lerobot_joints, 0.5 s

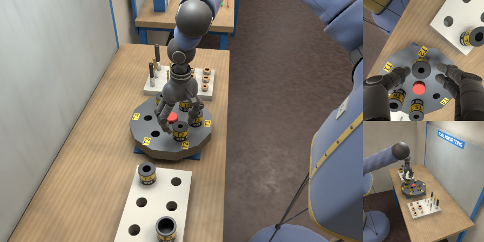R joints 121 22 -111 123 -67 18 145, 600 -5 145, 2 2 -100, 71 71 3, 61, tips 0 -43 176, 15 41 178, -15 41 178. Torso joints 614. Base. Camera 360 629 805, 25 -67 -70, -94 -34 0
{"j1.pos": 121.0, "j2.pos": 22.0, "j3.pos": -111.1, "j4.pos": 123.0, "j5.pos": -66.6, "j6.pos": 17.8, "j7.pos": 144.7, "grip.pos": 40, "thumb_x.pos": 0.0, "thumb_y.pos": -42.6, "thumb_z.pos": 176.5, "index_x.pos": 15.2, "index_y.pos": 40.7, "index_z.pos": 178.0, "middle_x.pos": -15.2, "middle_y.pos": 40.8, "middle_z.pos": 178.2, "t1.pos": 614.2, "forward.pos": 0.0, "left.pos": 0.0, "turn_left.pos": 0.0}

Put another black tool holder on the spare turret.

{"j1.pos": 119.6, "j2.pos": 11.6, "j3.pos": -108.9, "j4.pos": 113.2, "j5.pos": -66.5, "j6.pos": 20.3, "j7.pos": 146.3, "grip.pos": 40, "thumb_x.pos": 0.0, "thumb_y.pos": -43.2, "thumb_z.pos": 176.5, "index_x.pos": 15.2, "index_y.pos": 41.2, "index_z.pos": 178.0, "middle_x.pos": -15.2, "middle_y.pos": 41.4, "middle_z.pos": 178.3, "t1.pos": 613.9, "forward.pos": 0.0, "left.pos": 0.0, "turn_left.pos": 0.0}
